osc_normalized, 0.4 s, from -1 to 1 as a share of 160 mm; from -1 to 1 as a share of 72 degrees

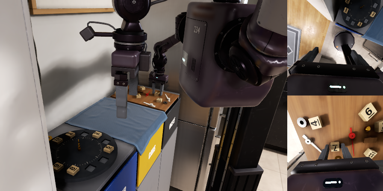R 83 -613 28, 0 0 -100, 83 -56 0, 40. L 328 158 342, 0 0 -100, -28 -96 0, 110. Base. Camera 365 605 553, -14 -90 -40, -99 14 5

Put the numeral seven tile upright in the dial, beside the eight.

[0.000, -0.003, 0.004, 0.000, 0.000, 0.000, 0.69, 0.000, 0.000, 0.000, 0.000, 0.000, 0.000, -1.00, 0.000, 0.000, 0.000]
